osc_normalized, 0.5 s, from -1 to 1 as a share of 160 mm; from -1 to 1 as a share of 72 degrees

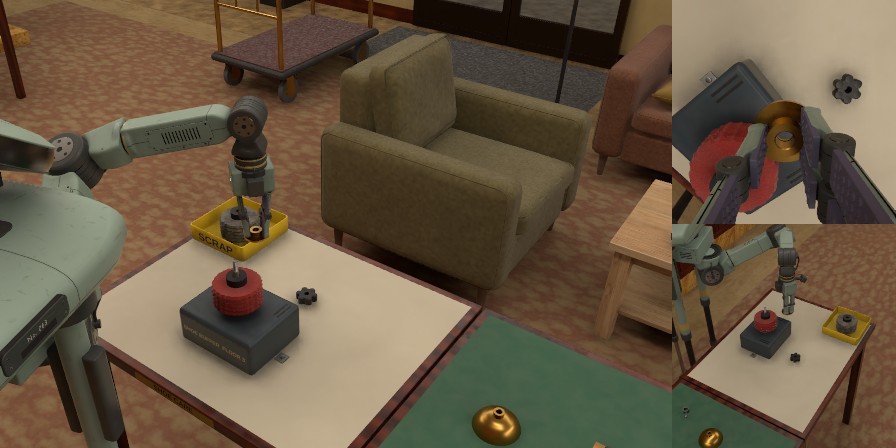R 630 -186 221, 1 0 -100, 54 -84 0, 23. Base. Camera -506 -698 1047, 80 24 -55, 29 -96 1

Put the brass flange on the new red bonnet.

[-0.497, 0.026, 0.150, 0.000, 0.000, 0.000, 1.00, 0.000, 0.000, 0.000]
